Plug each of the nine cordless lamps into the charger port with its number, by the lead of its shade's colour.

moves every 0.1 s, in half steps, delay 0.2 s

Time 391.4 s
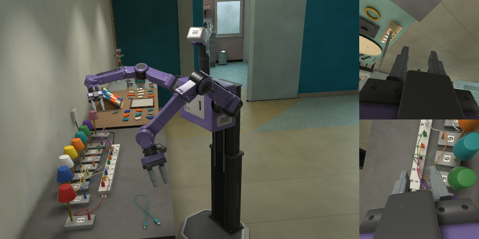C522 R363668717530577443409505459041e428617769 L467694537530584454582502557040e509599593

L474606505471498478500e424630531
L482610502477500483500e445630519
L491606499485500488500
L497586499492500494500
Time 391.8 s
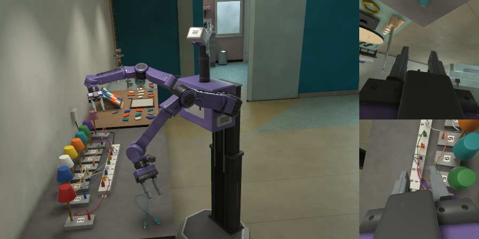C522 R363668717530577443409505459041e428617769 L462708539540571442582500558040e497614598

L501560497
L501532497497500499500
hold
hold
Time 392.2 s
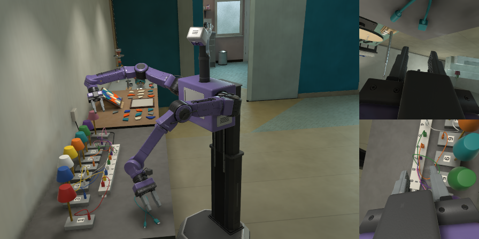C522 R363668717530577443409505459041e428617769 L460723539544565438581500558040e492631599

hold
hold
L505520496501500502491
L507540491
L509554490
